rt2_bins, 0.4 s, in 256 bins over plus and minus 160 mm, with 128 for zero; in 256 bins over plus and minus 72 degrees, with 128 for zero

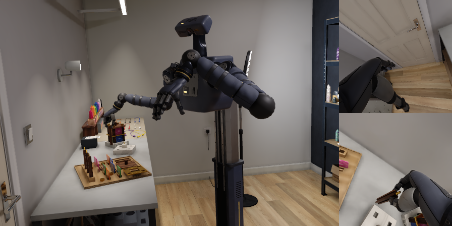R 280 -753 207, 1 1 -100, 86 -50 0, 3, tips 15 34 124, 16 60 125, 7 45 63, -10 43 56, -22 42 51. L 457 320 436, 0 0 -100, -100 0 0, 96, tips 15 12 123, 21 -106 124, 4 -106 125, -13 -107 122, -28 -104 102. Base. Camera 1071 1307 625, -52 -84 -16, -84 54 -6

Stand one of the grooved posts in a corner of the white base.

0 70 88 118 128 128 118 255 128 128 128 128 128 128 128 128 128 128 128 128 128 128 128 128 128 128 128 128 128 0 128 128 128 128 128 128 128 128 128 128 128 128 128 128 128 128 128 128
